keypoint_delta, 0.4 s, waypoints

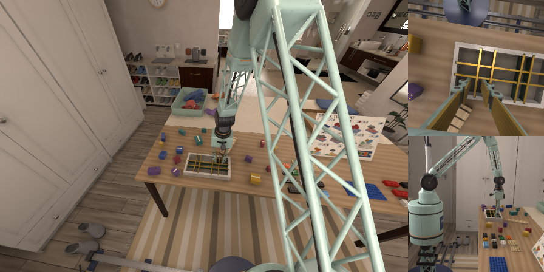R 101 738 571, 0 100 0, -99 0 13, 33. Base. Camera 783, 0 67 74, 100 0 0

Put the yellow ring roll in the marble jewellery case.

R500494500512500498488500502 B500501500
